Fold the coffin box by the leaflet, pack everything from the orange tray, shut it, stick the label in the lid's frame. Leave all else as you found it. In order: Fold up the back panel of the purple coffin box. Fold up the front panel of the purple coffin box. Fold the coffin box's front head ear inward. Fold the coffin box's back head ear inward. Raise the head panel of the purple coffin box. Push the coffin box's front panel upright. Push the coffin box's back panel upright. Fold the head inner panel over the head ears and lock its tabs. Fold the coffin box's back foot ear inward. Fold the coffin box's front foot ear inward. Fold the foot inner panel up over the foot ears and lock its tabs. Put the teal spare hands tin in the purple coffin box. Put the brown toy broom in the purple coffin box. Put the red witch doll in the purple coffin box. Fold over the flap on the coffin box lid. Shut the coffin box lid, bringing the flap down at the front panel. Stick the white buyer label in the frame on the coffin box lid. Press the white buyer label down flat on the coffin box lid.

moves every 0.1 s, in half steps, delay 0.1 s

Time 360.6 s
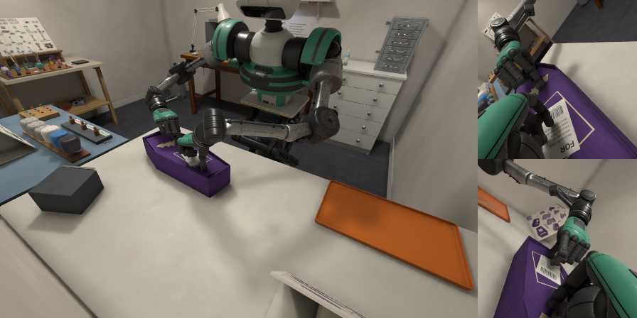C537 R449604417531584454547445431000t508549621i518547624m506544574r490540566l479539560e429577536 L469605387485599502556510418028t516483607i516423607m506456575r490460566l478461560e562575394

L493504510504500502500t501501500
L496504508508500504500
L496502505512502506500
L496502505513502508500
L496502505513502508500
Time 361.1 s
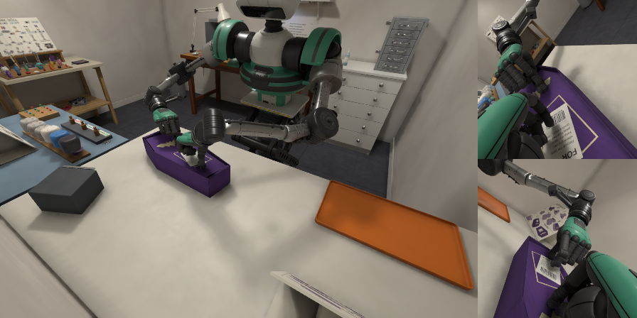C537 R449604417531584454547445431000t508549621i518547624m506544574r490540566l479539560e429577536 L468604389482598508555517418029t516484607i516423607m506456575r490460566l478461560e562577395

L498500504513502508500
L500500503513502508500
L498500501510502507500
L500498500510502507500
L500496500510502507500
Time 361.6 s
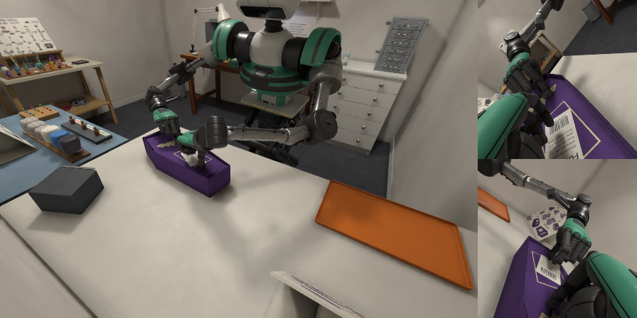C537 R449604417531584454547445431000t508549621i518547624m506544574r490540566l479539560e429577536 L468604390477596515553525419029t516484607i516423607m506456575r490460566l478461560e562578396

L500496500513502508500
L502494499514502509500t499500500
L502492496517502512500t499499500
L502492496520502513500
L502490496524502515500
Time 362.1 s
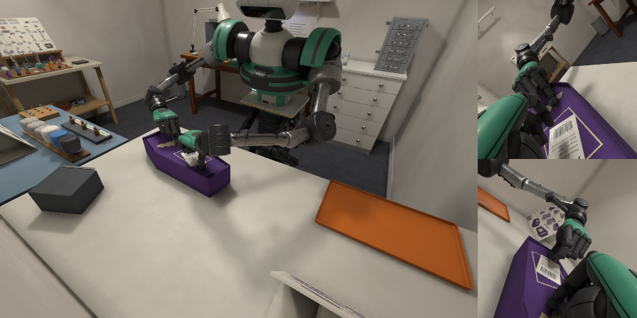C537 R449604417531584454547445431000t508549621i518547624m506544574r490540566l479539560e429577536 L468602390469591526549539422029t516484607i516423607m506456575r490460566l478461560e562580397

L504490495525502517500
L502490493525504516500
L500490497520504513500
L497490502510502507500
L495488506
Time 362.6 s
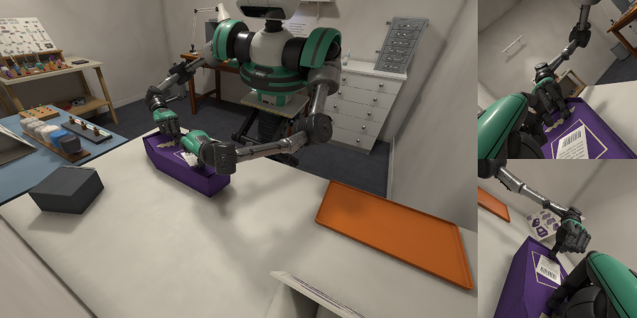C537 R449604417531584454547445431000t508549621i518547624m506544574r490540566l479539560e429577536 L468598390460581543541558430028t516483607i516423607m506456575r490460566l478461560e560582399

L494486509
L493488510
L493490510
L493492510
L493494510
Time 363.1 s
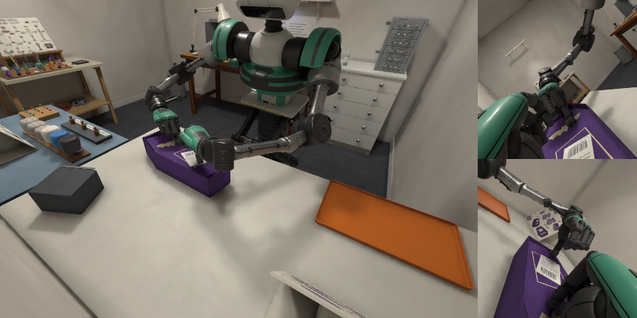C537 R449604417531584454547445431000t508549621i518547624m506544574r490540566l479539560e429577536 L467595393459580543541558430028t516483607i516423608m506456575r490460566l478461560e560582399

L493498508
hold
hold
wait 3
L500500497
hold
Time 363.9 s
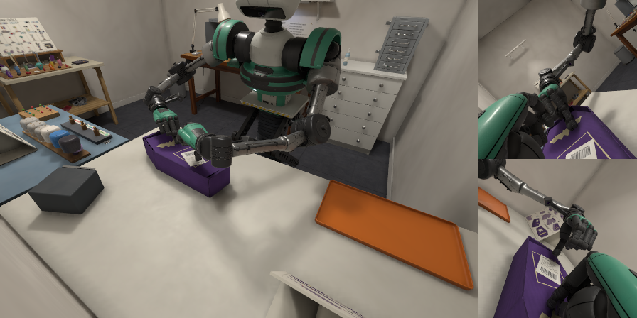C537 R449604417531584454547445431000t508549621i518547624m506544574r490540566l479539560e429577536 L466595393459580543541559430028t516483607i516423607m506456575r490460566l478461560e560582399

L500500497
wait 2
L506508488490498493500
R500510497 L512514479478496484500e514482482
L514520475470496480500e516476478
R503510498 L513522478469496478500
L508526481468496477500
